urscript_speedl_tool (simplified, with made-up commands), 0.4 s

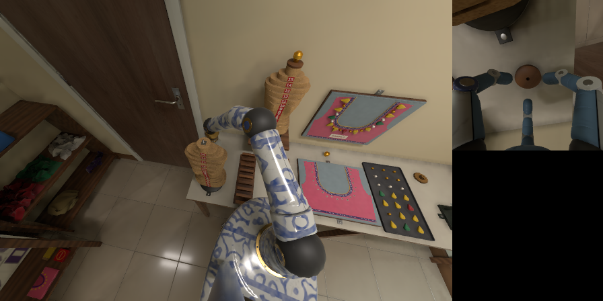R -71 791 482, 0 100 1, -57 -1 82, 55, tips 0 -35 136, 31 18 137, -31 18 136. Base. Camera 831, 0 85 53, 100 0 0

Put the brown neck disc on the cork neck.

speedl(in_tool([-0.003, -0.001, 0.012, 0.00, 0.00, 0.00]), a=5)
rq_move(157)
set_thumb([0.000, 0.000, 0.000])
set_index([0.000, 0.000, 0.000])
set_middle([0.000, 0.000, 0.000])
set_base([0.000, 0.000, 0.000])
